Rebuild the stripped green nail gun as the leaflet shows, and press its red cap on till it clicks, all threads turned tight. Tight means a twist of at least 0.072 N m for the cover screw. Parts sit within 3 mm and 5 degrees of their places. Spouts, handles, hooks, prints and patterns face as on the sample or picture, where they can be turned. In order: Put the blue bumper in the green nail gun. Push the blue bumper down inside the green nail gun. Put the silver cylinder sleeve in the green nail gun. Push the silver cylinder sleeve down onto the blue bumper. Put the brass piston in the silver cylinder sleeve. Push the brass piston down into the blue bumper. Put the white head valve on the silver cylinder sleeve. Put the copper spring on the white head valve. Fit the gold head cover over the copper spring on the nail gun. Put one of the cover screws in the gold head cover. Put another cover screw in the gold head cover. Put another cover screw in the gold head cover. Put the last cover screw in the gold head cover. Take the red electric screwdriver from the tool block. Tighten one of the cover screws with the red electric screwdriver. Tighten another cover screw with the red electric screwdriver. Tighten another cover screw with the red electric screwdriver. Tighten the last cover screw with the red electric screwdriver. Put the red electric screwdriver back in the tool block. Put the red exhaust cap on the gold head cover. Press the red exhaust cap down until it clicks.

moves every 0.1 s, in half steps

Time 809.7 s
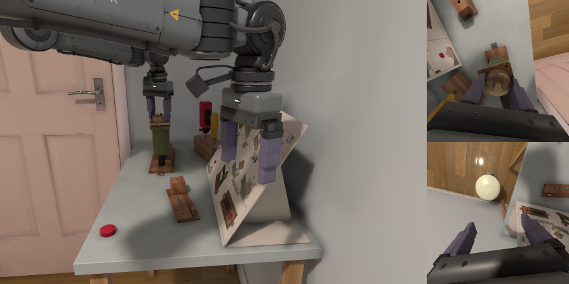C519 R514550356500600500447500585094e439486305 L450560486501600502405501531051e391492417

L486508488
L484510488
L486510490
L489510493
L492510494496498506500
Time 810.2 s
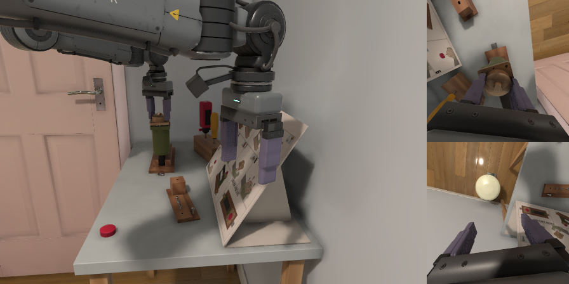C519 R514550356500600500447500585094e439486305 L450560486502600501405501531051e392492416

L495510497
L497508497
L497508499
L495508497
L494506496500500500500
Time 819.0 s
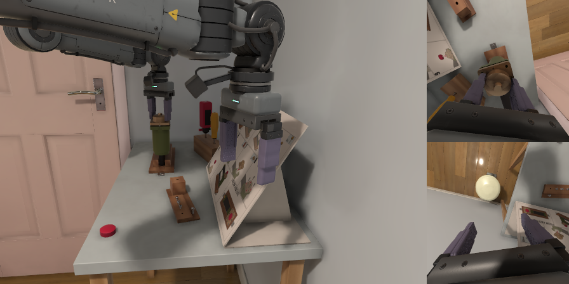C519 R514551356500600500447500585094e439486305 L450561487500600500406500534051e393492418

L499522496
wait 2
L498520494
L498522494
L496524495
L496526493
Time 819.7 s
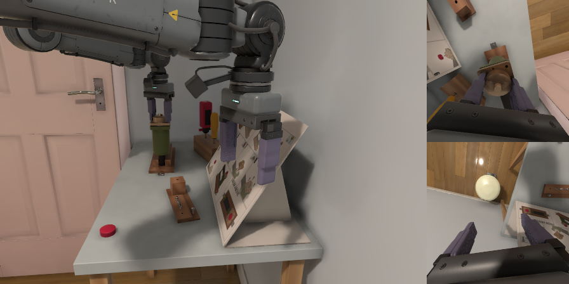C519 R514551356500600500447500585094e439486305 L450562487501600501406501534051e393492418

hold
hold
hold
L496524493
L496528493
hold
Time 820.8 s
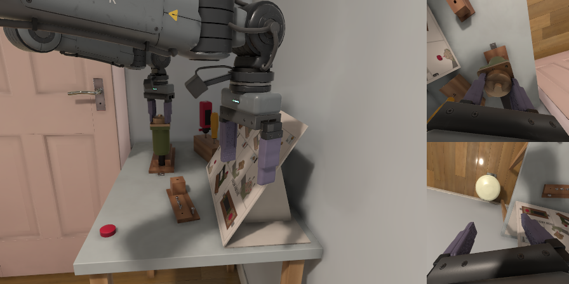C519 R514551356500600500447500585094e439486305 L450563487500600500406500535051e393493419

hold
L500500500500498500500
L500498500
L500488500
L500478500
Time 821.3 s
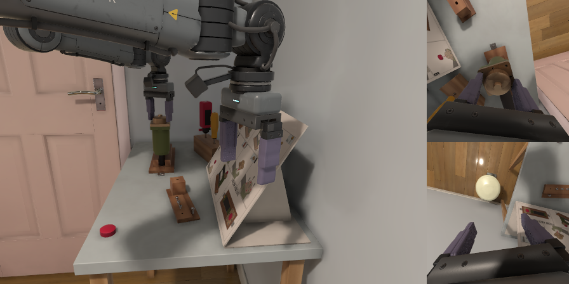C519 R514550355500600500447500585094e439486305 L450561486500600500406500534062e393493418

L501462497500506500500
L503452491500514500460
L512462473500524500500
L522482451500530500500
L530502429500532500500
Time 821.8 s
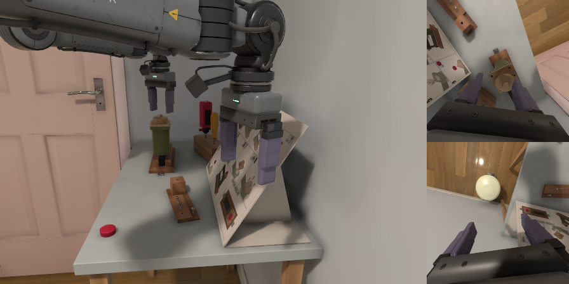C519 R514550356500600500447500585094e439486305 L454552478500600500414500552060e393492414

L536518417500532500500
L541530411498532501500
L541536411498532501500
L539540412499532498500
L538544414499532498500
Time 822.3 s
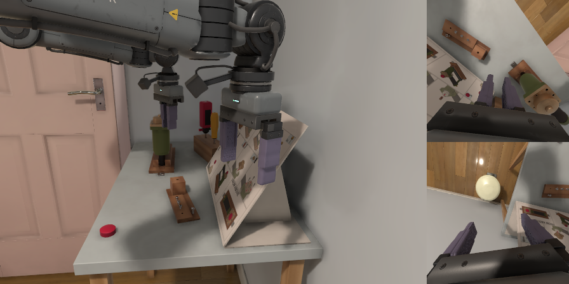C519 R514550356500600500447500585094e439486305 L464561454500600500435499576022e382491422

L538546416499532498500
L538548416497532499500
L538550416498532501500
L538552416500532500500
L536554421499532498500
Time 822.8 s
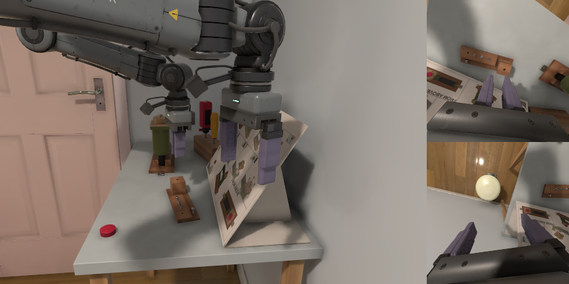C519 R514550356500600500447500585094e439486305 L475575430499600500461499592022e388492436

L534554422497532499500
L534558424498532501500
L533560426500532500500
L528558436499532498500
L522554451499530498500
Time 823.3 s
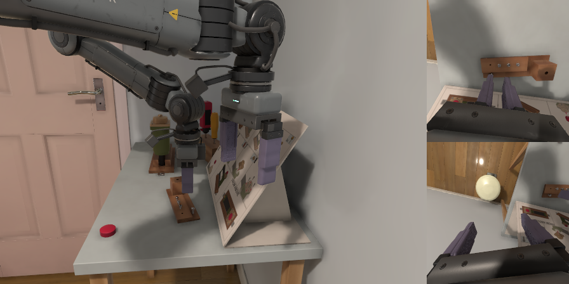C519 R514550355500600500447500585094e439486305 L483592411500600500491500600022e407494438

L512542473500524500500
L505526490498518501500
L501512497
L500504500499502498500
L500500500
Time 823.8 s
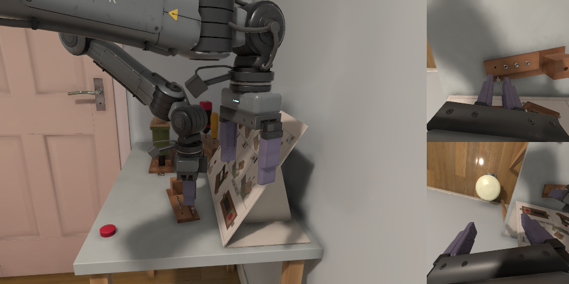C519 R514550355500600500447500585094e439486305 L484597408500600500503500600022e414493437

L498500501500500500500
hold
L500506500
L501512502
L501520502
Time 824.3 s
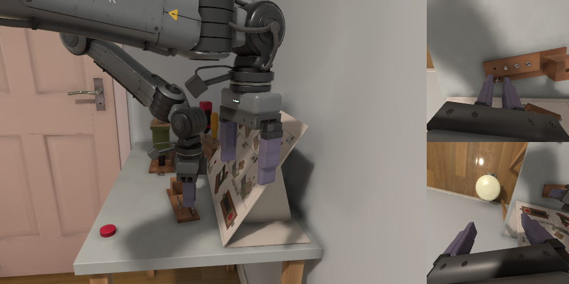C519 R514550356500600500447500585094e439486305 L484598408500600500503500600022e415493437

L501526502
L501522502
L501514502
L500508500
hold
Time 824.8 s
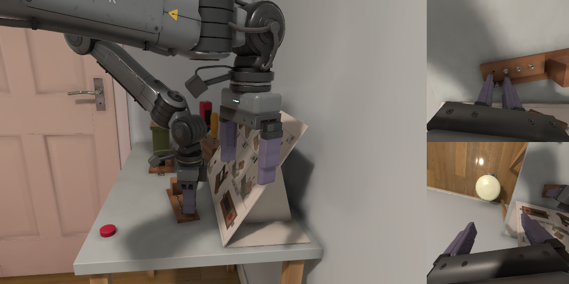C519 R514550356500600500447500585094e439486305 L484603409500600500503500600022e418493435

L500500500
L500500500500500500478
L498500501
Le506498506
hold
hold
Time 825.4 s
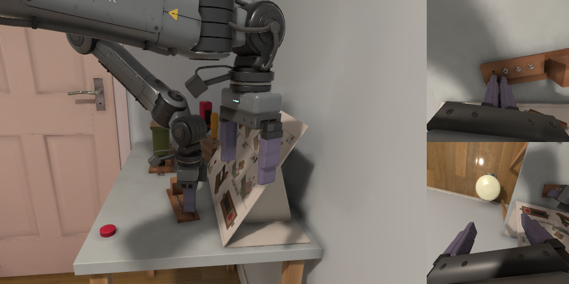C519 R514550356500600500447500585094e439486305 L484603409500600500503500600008e419493436

hold
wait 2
Le495502491
L502500499e486504477
Le483504468
Le485504465
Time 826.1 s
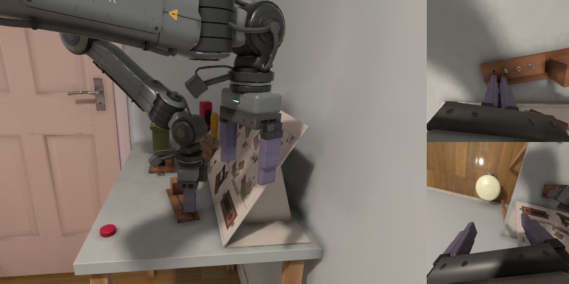C519 R514551356500600500447500585094e439486305 L485603409500600499503501600008e416493432

Le486502464
Le490500463
L500496500e491498467
L500484500e486500483
L499468503502502499500e475504502
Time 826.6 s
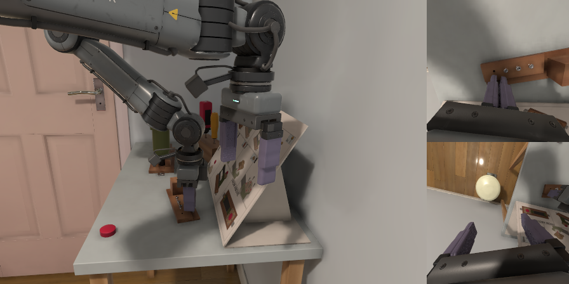C519 R514550355500600500447500585094e439486305 L485601409500600499503501600008e413493424

L493446511501508502500
L488426523500512500500
L479418540500514500500
L470418556500514500500
L466424570500514500500
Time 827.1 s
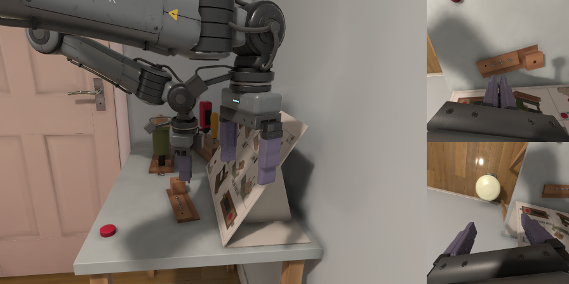C519 R514550356500600500447500585094e439486305 L480582417500600500513500599008e396494430

L461434575501516502500
L461440580501516502500
L457444583500516500500
L456450586500516500500
L457454587500514500500
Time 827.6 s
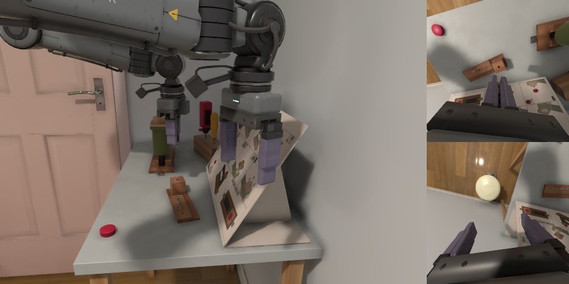C519 R514550356500600500447500585094e439486305 L470566437500600500527500596008e381491429

L457456589501514502500
L453460591503516501500
L453464591502516499500
L452468593500514500500
L455474594501514502500
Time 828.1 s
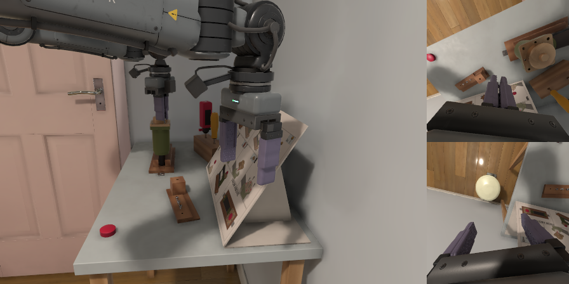C519 R514551355500600500447500585094e439486305 L455554465500600499542500591008e384490413

L455478594503514501500
L453486595503514501500
L453498591500516500500
L464514577500516500500
L475526554500514500500
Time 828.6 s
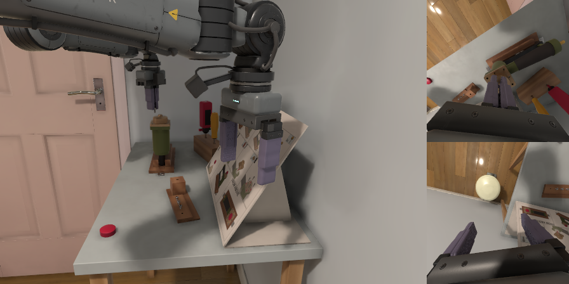C519 R514550356500600500447500585094e439486305 L444552487500600499553500585008e399492413

L486528530503510501500
L497524511502506499500
L501514502
hold
L502500499500500500500
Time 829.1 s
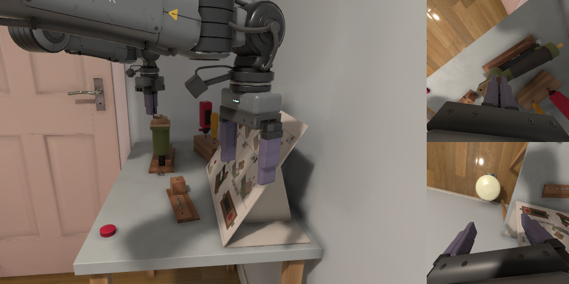C519 R514550356500600500447500585094e439486305 L441557493500600500559500581008e398493417

L500500500
hold
L500504500
L500510500
L500512500
L500510500
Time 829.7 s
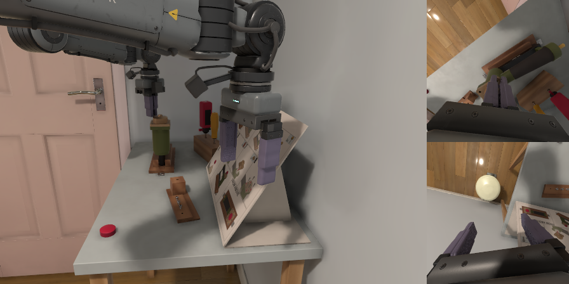C519 R514551356500600500447500585094e439486305 L441559493500600500559500581008e396493418

L500510500
L500510500
L500510500
L500508500
L500506500
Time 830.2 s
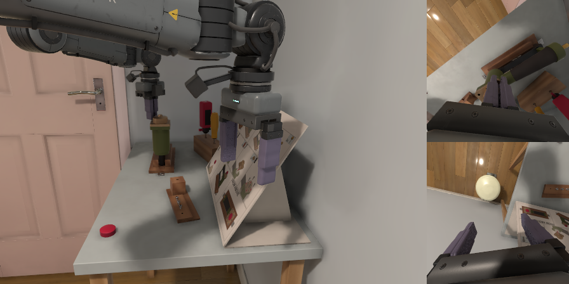C519 R514551356500600500447500585094e439486305 L441562493500600500559500581008e395493419

hold
hold
L500502500500500500513
hold
hold
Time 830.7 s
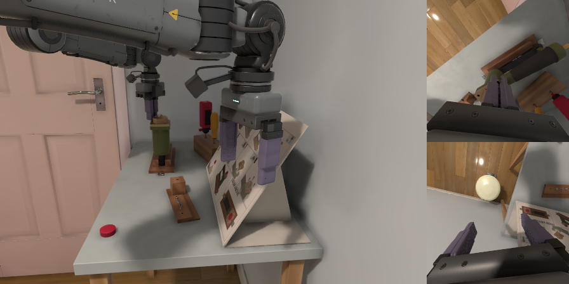C519 R514550356500600500447500585094e439486305 L441562493500600500559500581008e394493420

hold
hold
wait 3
L500498500
L500488500
L502474499500498500500
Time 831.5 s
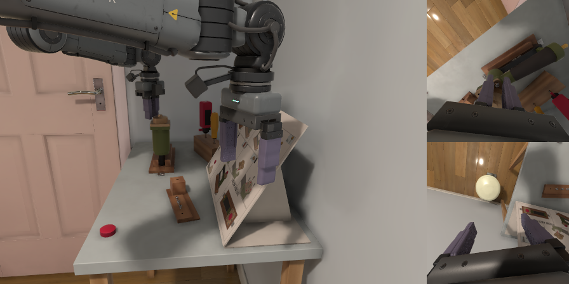C519 R514551356500600500447500585094e439486305 L441560493500600500559500581021e395493419

L504456492500492500500
L507446483500484500500
L519456460500480500500
L528476438500480500500
L537500419500480500500
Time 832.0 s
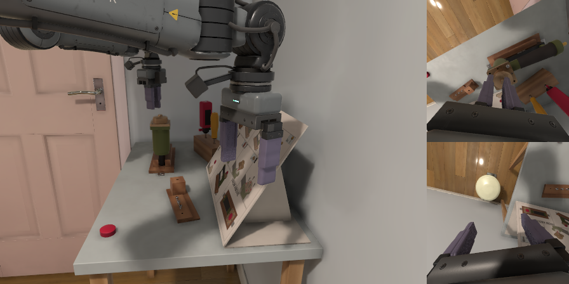C519 R514550355500600500447500585094e439486305 L446550482500600501545499589021e396491411

L541520411500482500500
L542532409498486501500
L542540409498488501500
L543546411499490498500
L541548413499494498500
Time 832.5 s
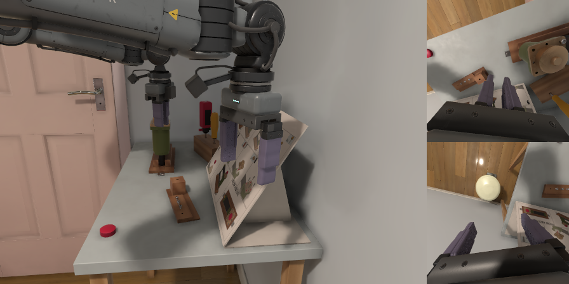C519 R514550356500600500447500585094e439486305 L457559460500600501534499594021e379489418

L539550414
L540552416
L539556418500504500500
L537558419500508500500
L538558421497512499500
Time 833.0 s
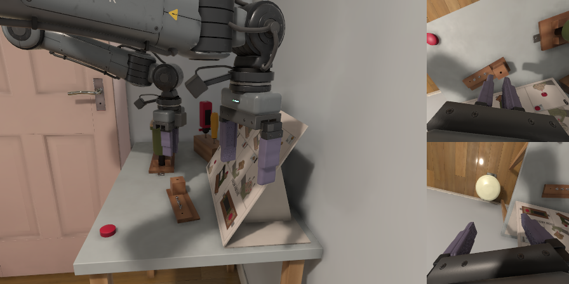C519 R514550356500600500447500585094e439486305 L469576434500600501537500593021e382491433

L538558421497514499500
L538560421499516498500
L537560425500518500500
L531556433500520500500
L525550448499522498500
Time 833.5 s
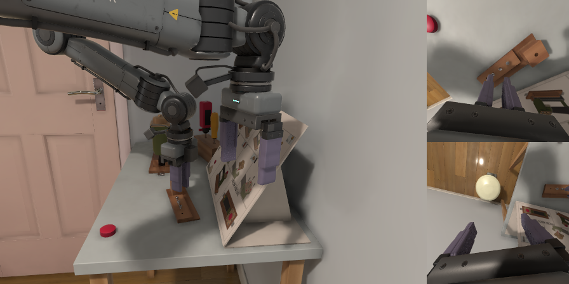C519 R514550355500600500447500585094e439486305 L478591415500600501551500586021e400494434

L514538470499518498500
L505524488498512501500
L501512496498508501500
hold
L500500500500500500500
hold
